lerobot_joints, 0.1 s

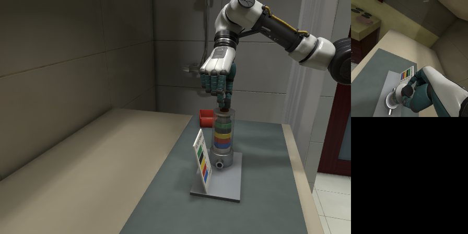R joints 50 21 69 53 -105 -49, 577 -293 204, -10 6 -99, 54 84 0, 16, tips 15 24 124, 15 68 125, 7 43 74, -10 40 66, -21 39 59. Torso joints 448. Base. Camera 718 346 410, -2 -93 -37, -100 2 -1
{"j1.pos": 50.0, "j2.pos": 20.7, "j3.pos": 69.1, "j4.pos": 52.5, "j5.pos": -104.8, "j6.pos": -48.8, "grip.pos": 17, "thumb_x.pos": 15.0, "thumb_y.pos": 24.5, "thumb_z.pos": 124.0, "index_x.pos": 15.1, "index_y.pos": 68.4, "index_z.pos": 125.3, "middle_x.pos": 6.6, "middle_y.pos": 43.5, "middle_z.pos": 74.1, "ring_x.pos": -9.7, "ring_y.pos": 40.5, "ring_z.pos": 66.1, "little_x.pos": -21.4, "little_y.pos": 38.9, "little_z.pos": 59.5, "t1.pos": 447.5, "forward.pos": 0.0, "left.pos": 0.0, "turn_left.pos": 0.0}

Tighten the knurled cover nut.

{"j1.pos": 49.2, "j2.pos": 20.9, "j3.pos": 70.4, "j4.pos": 52.4, "j5.pos": -104.0, "j6.pos": -46.7, "grip.pos": 12, "thumb_x.pos": 15.0, "thumb_y.pos": 27.5, "thumb_z.pos": 124.0, "index_x.pos": 15.1, "index_y.pos": 63.4, "index_z.pos": 125.3, "middle_x.pos": 6.6, "middle_y.pos": 43.6, "middle_z.pos": 74.3, "ring_x.pos": -9.8, "ring_y.pos": 40.1, "ring_z.pos": 65.5, "little_x.pos": -21.2, "little_y.pos": 38.9, "little_z.pos": 59.5, "t1.pos": 447.5, "forward.pos": 0.0, "left.pos": 0.0, "turn_left.pos": 0.0}
